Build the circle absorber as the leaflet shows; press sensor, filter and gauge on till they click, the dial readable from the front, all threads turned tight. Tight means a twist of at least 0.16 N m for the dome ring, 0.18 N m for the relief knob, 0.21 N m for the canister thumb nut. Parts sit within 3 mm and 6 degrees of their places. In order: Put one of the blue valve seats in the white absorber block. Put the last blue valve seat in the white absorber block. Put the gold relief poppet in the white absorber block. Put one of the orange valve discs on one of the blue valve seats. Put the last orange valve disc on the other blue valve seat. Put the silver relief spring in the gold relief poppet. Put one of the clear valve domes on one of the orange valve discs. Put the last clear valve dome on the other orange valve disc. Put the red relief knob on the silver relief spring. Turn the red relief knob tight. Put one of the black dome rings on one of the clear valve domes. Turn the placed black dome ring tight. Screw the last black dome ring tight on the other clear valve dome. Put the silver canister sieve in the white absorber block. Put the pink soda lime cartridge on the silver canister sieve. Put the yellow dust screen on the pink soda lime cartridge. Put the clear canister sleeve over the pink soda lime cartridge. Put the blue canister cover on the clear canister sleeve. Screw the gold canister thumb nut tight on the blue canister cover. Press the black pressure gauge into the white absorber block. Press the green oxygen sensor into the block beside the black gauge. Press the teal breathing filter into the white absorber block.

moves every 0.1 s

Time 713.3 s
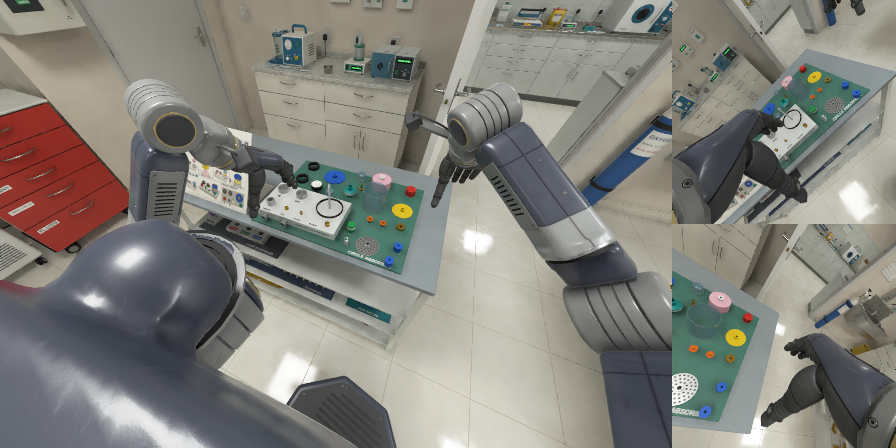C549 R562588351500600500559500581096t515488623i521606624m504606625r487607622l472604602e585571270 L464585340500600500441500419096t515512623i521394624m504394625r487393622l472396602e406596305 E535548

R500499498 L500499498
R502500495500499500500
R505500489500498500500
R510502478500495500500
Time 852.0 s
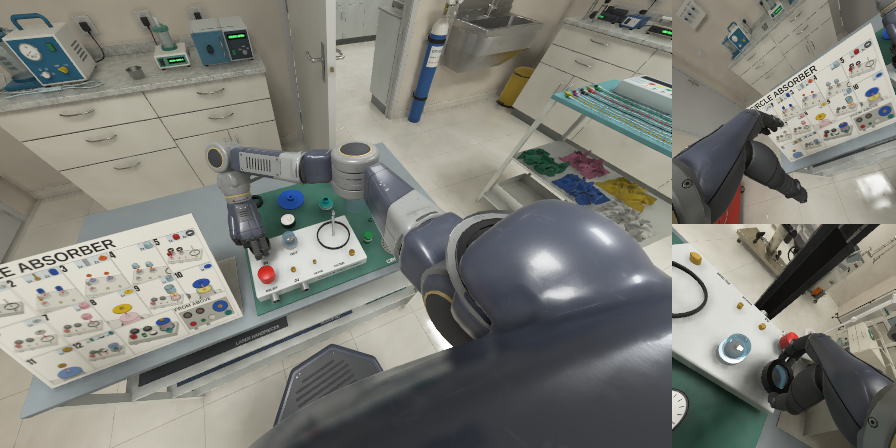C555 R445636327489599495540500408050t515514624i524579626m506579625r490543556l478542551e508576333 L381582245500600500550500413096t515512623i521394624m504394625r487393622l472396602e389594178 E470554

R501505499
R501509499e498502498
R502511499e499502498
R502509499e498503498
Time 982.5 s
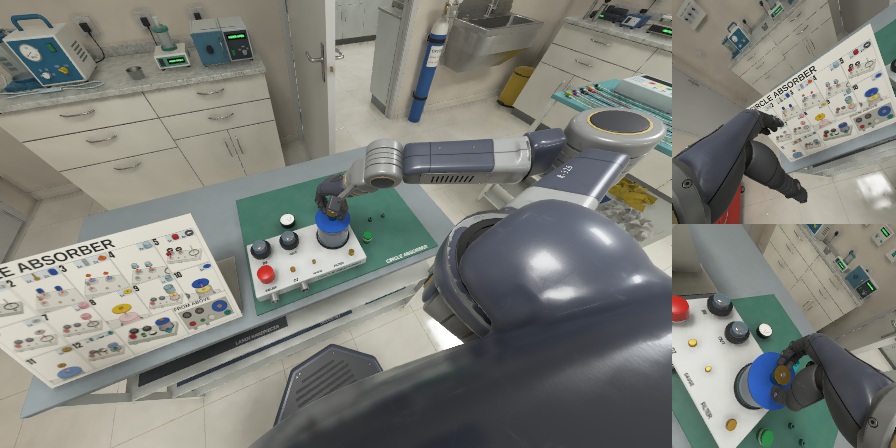C555 R496619342502600499421502561033t515523624i524571625m506571625r490540566l479539559e592549315 L381582245500600500550500413096t515512623i521394624m504394625r487393622l472396602e388594178 E470554

R501498502501469502500e500483494
R501498502501471502500
R502499501500470501500
R501500499500463500500
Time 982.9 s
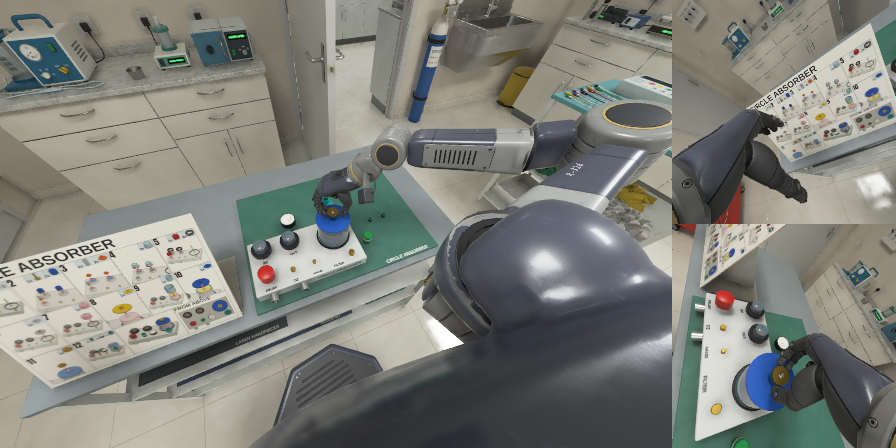C555 R496618342500600500402500520033t515523624i524571625m506571625r490540566l479539559e593551314 L381582245500600500550500413096t515512623i521394624m504394625r487393622l472396602e388594178 E470554

R500500499500457500500e489536516
R499500499500453500500
R500499499500449500500e469518528
R500499499500447500500e461508531
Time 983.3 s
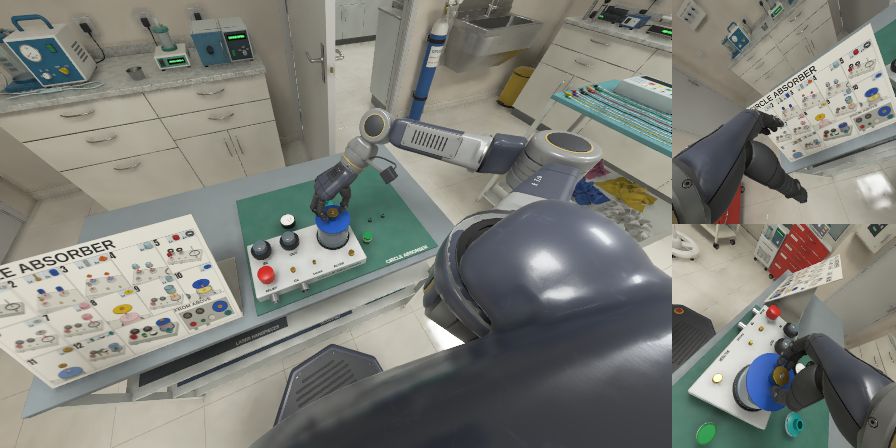C555 R496619342500600500412500452033t515523624i524571625m506571625r490540566l479539559e585564323 L381582245500600500550500413096t515512623i521394624m504394625r487393622l472396602e388594178 E470554

R500499499501446500500
R501500499501446500500e453498528
R501500499501447499500i500499500m500499500
R501499499500474499500
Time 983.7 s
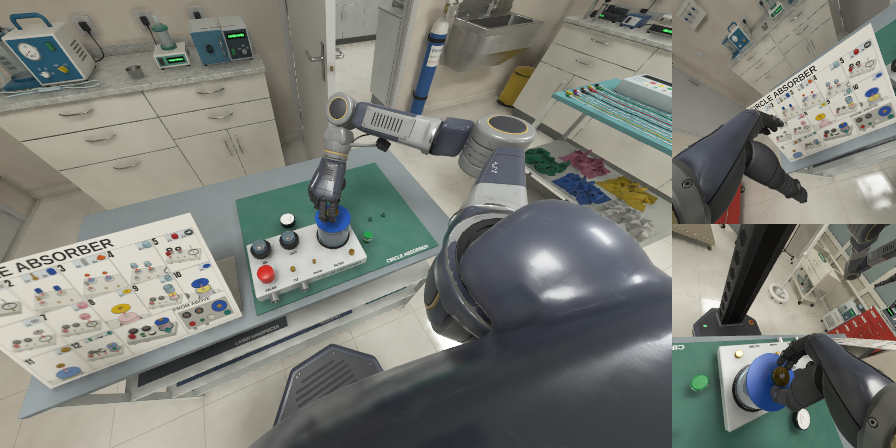C555 R496618342499600500474500403032t515523624i524571625m506570625r490540566l479539559e566563334 L381581245500600500550500413096t515512623i521394624m504394625r487393622l472396602e388593178 E470554

R501499500500517499500e513499494
R503500500501531500500
R503499499501517500500
R501500499500505500500
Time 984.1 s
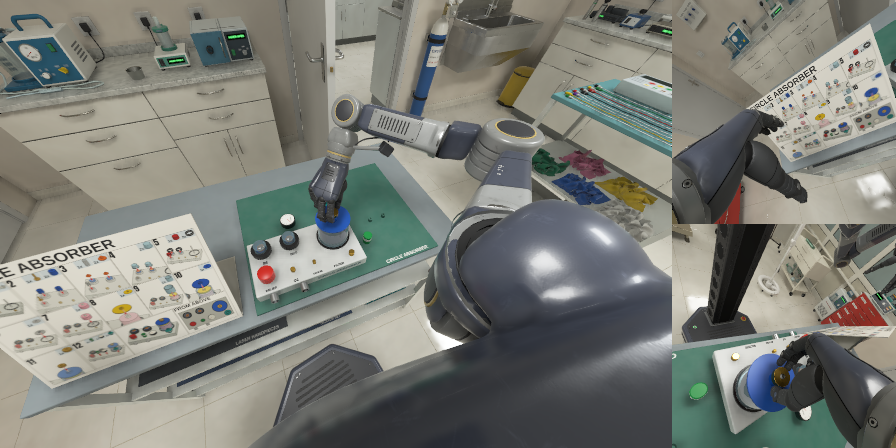C555 R496618342500600500452500412032t515523624i524570625m506570625r490540566l479539559e571564332 L381582245500600500550500413096t515512623i521394624m504394625r487393622l472396602e388594178 E470554

R499500500
hold
hold
R502499498501507500500t500504500i500495500m500495500
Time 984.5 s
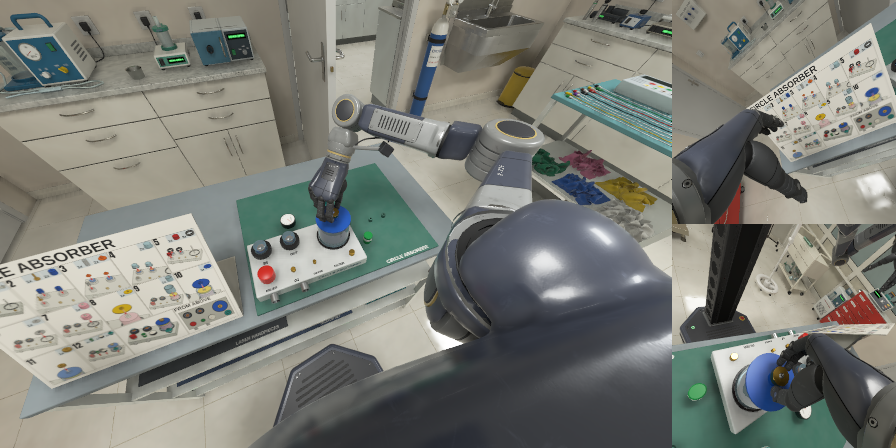C555 R496618342500600500452500413032t515523624i524570625m506570625r490540566l479539559e572565332 L381582245500600500550500413096t515512623i521394624m504394625r487393622l472396602e388594178 E470554

R502499498501514500500t500510500e513497493
R501500499500522500500t500504500i500494500m500495500
R501500499500527500500t502506498i499497499m500496498
R501500499500529501500t504520494i498490497m499489495r500500498l500500498e524499484
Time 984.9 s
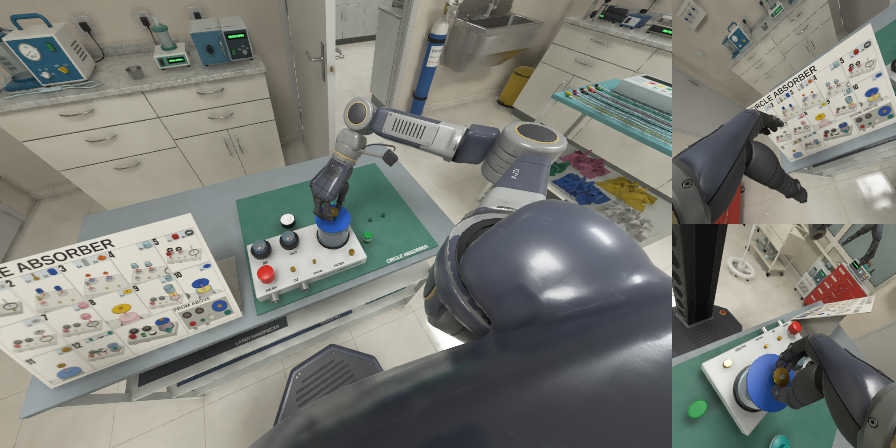C555 R496618342501600500427501431026t514525625i524565626m507567626r490540566l479539559e580564327 L381582245500600500550500413096t515512623i521394624m504394625r487393622l472396602e388593178 E470554

R501500500500530501500t504528491i498488496m499485494r500500497
R501499500500530500500t505530489i498487495m499484493l500500497
R500499500500530500500t508532487i497486495m499482492r500500497e519488484
R500499501501530500500t511535485i497485494m499480491r500500497l501501498
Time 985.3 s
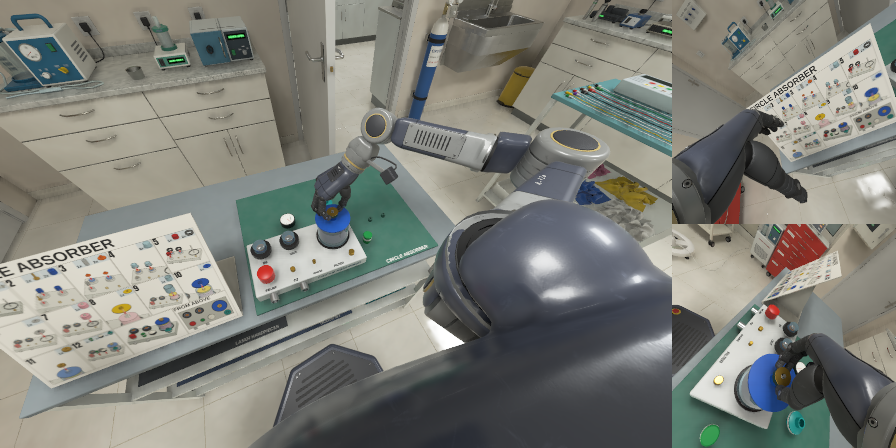C555 R496618342501600500407500464022t508528623i525563625m506567625r490540563l479539557e588561320 L381582245500600500550500413096t515512623i521394624m504394625r487393622l472396602e388593178 E470554

R500500500500500500500t514535485r500500497l501501498
Rt517534486m499479491r500500497l500501498
Rt517534485i496486495l500500498
Rt516535485r500501497l500500498
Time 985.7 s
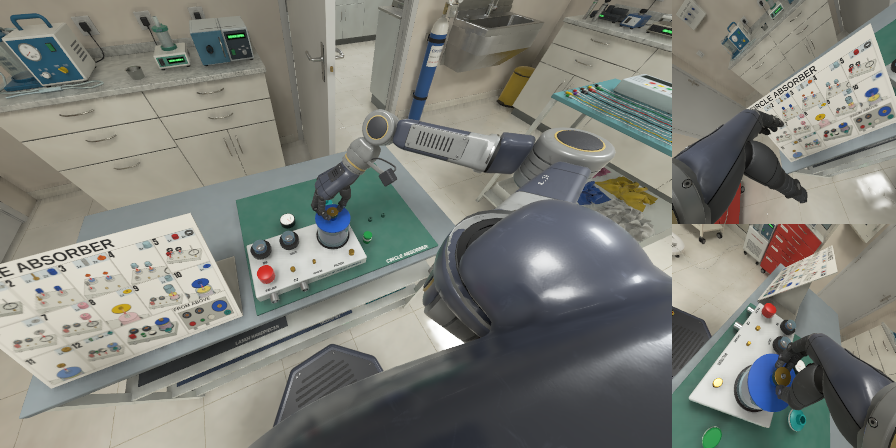C555 R496618341500600499405500469022t508528623i525563624m506567625r490540559l479540554e588562320 L381582245500600500550500413096t515512623i521394624m504394625r487393622l472396602e388593178 E470554

hold
Rt516533486m499480492l500500499
Rt508517496i498493498m500490497r499500500
Rt499500500i501500500m501500500r500499501l500500501
Rt500499500i500502500m500502500
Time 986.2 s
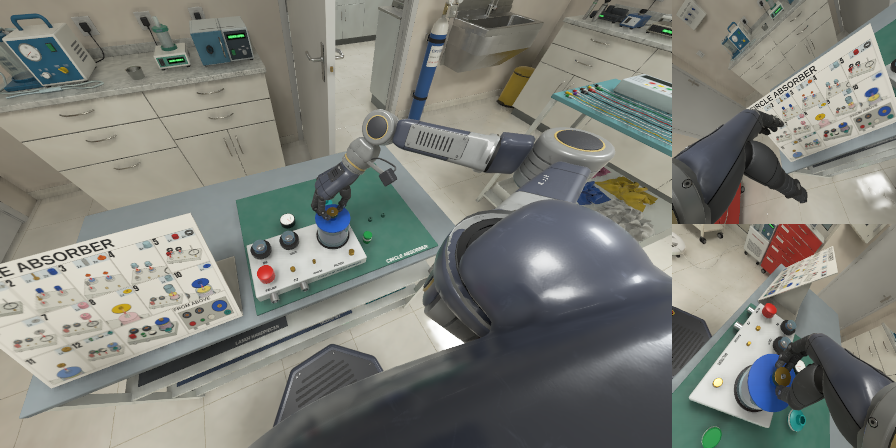C555 R496618342500600499405500469023t508527624i525564625m507568626r490541557l478540552e588562320 L381582245500600500550500413096t515512623i521394624m504394625r487393622l472396602e388593178 E470554

Rt501498500i500503500m500503500
R501500499t501497500i499504500m499504500
Rm500502500
Rm500499500
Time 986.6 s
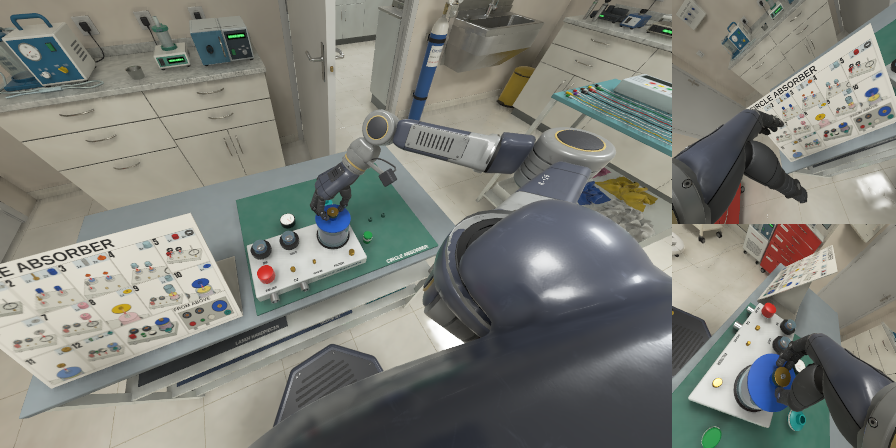C555 R496618342500600499405500469031t508524624i525568625m506571626r491540558l478540553e589562320 L381582245500600500550500413096t515512623i521394624m504394625r487393622l472396602e388593178 E470554

Rt503498500r500500503l501499502
Rt505499500r500500504l500499504
Rt505500501i499501501r500499503
Rt504501501r500500502l500500504
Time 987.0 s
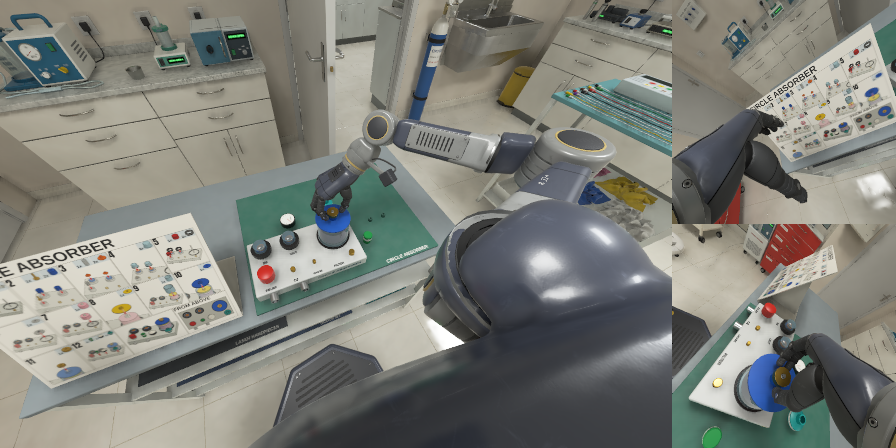C555 R496618342501600500405500469032t513523624i524569625m506570626r491539562l478539557e589562320 L381582245500600500550500413096t515512623i521394624m504394625r487393622l472396602e388593178 E470554

Ri499501500r500500502l500500502
Rl500500502
Rt501496500i500505500m500505500r500500502
R500498499l501500501
R500494499r499500502
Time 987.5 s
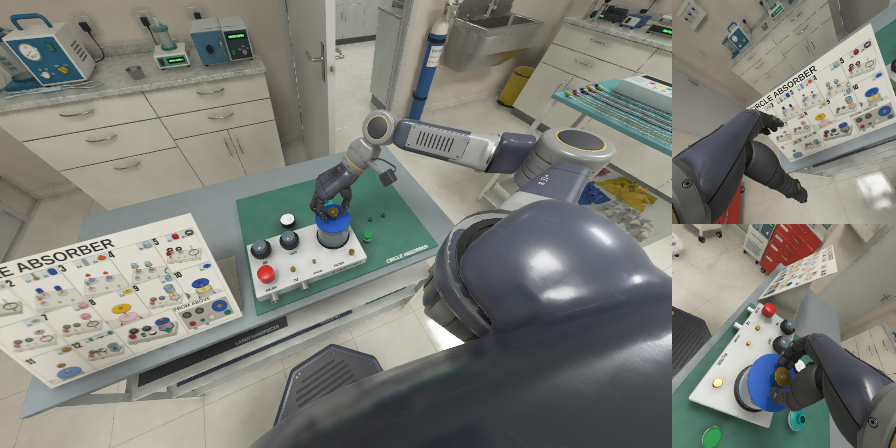C555 R496618341501600499405500469036t515522625i524572625m506572626r491540564l478539559e589562320 L381582245500600500550500413096t515512623i521394624m504394625r487393622l472396602e388593178 E470554

R500489499t500500499i500499500m500499500
R497486501500498500500t500493500i500507500m500507500e495491504
R490486504500494500500t500488500i500511500m500511500r500501501
R480492509500489500500
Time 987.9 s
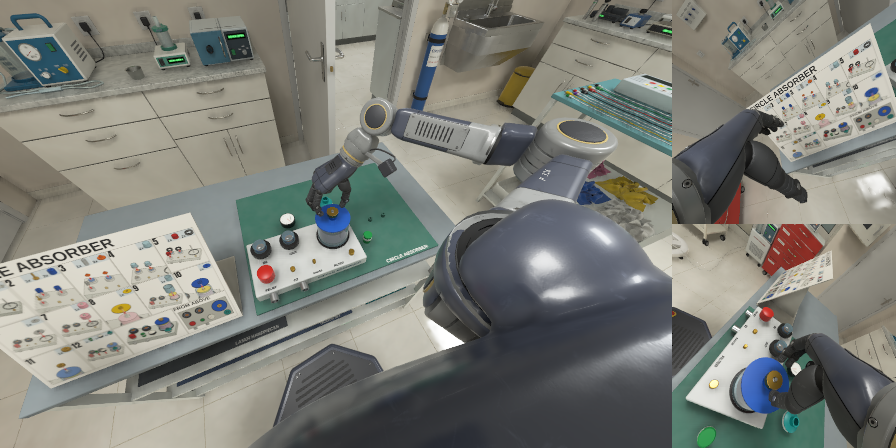C555 R494612343501600500406500466051t515514625i524580626m506580626r490540566l479539560e586559322 L381581245500600500550500413096t515512623i521394624m504394625r487393622l472396602e388593178 E470554

R471501514500483500500
R462511517500479500500t500498500e449509532
R456519518500476500500e437511531
R456526519501475500500e431517525
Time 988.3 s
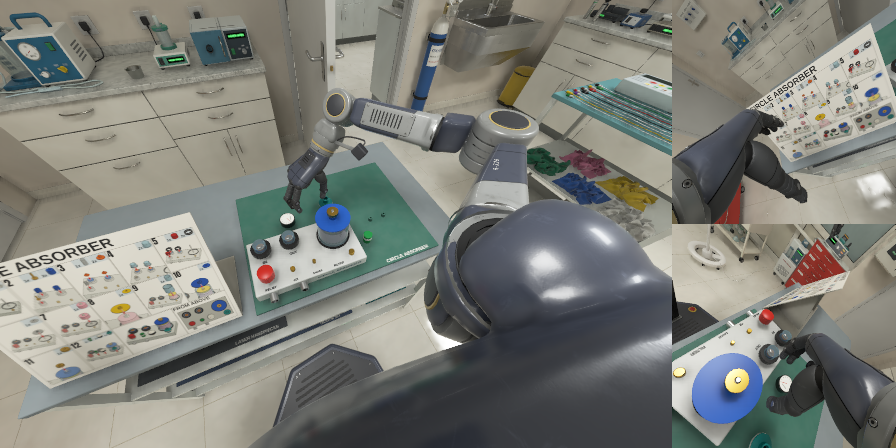C555 R478616350501600499421500439062t515508624i524585626m506585626r490540566l479539560e564562335 L381581245500600500550500413096t515512623i521394624m504394625r487393622l472396602e387593178 E470554

R458532518501476501500e429520517
R464534515501480501500e435516509
R472533512501484500500
R481530510501489500500
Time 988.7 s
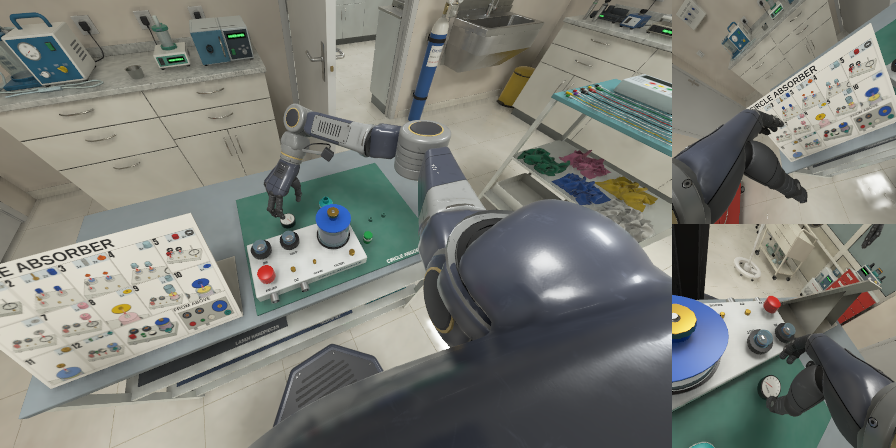C555 R462631357501600500444500417062t515508625i524585626m506585626r490540566l479539560e537570340 L381582245500600500550500413096t515512623i521394624m504394625r487393622l472396602e388593178 E470554

R489528506501493501500
R495524503
R499518501501499500500
R500510500
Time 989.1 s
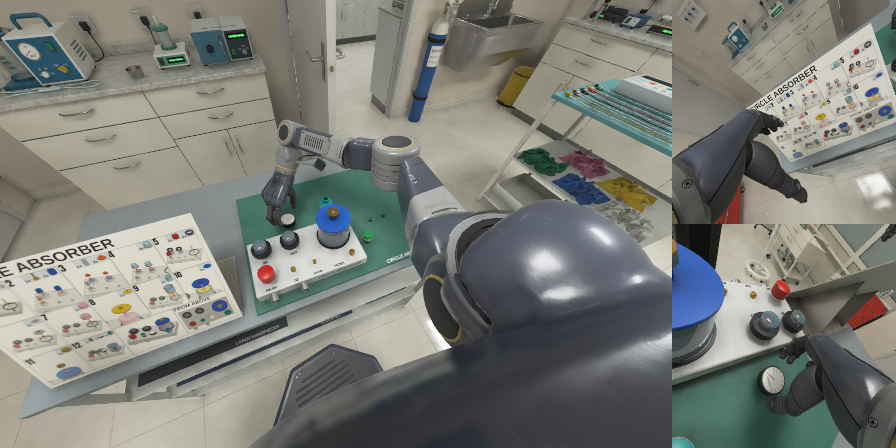C555 R458641359500600500449500414062t515508625i524585626m506585626r490540566l479539560e527576338 L381582245500600500550500413096t515512623i521394624m504394625r487393622l472396602e388593178 E470554

R501503500
hold
hold
R501500499t500501500m500499500
R501505499t500503500i500499500m500498500
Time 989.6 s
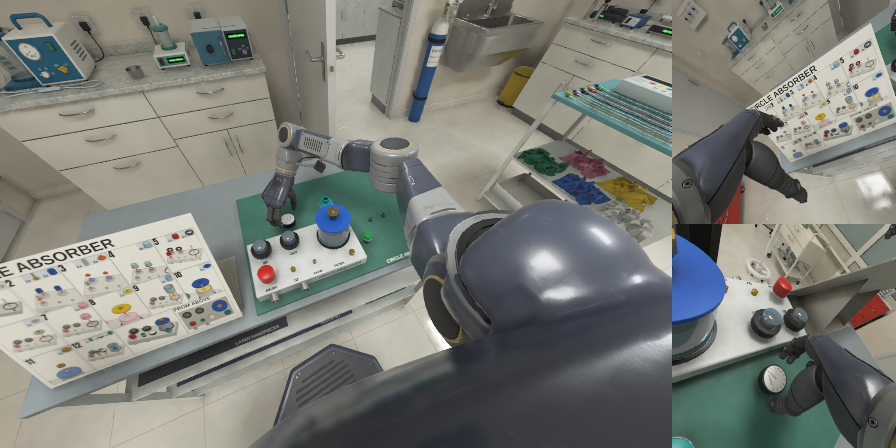C555 R458643359500600500449500414062t515508625i524585626m506585626r490540566l479539560e527576338 L381582245500600500550500413096t515512623i521394624m504394625r487393622l472396602e388593178 E470554

R502510499t501510500i500496500m500495499r500500498l500500498
R502513499499499501500t500503500i500498500m500498499r500500499l500499500
R501512500t500509499i500495500m500495499r500500498l500500498
R501508499500500500500t500503500i500495500m500495501r500500501l500500501e494501499
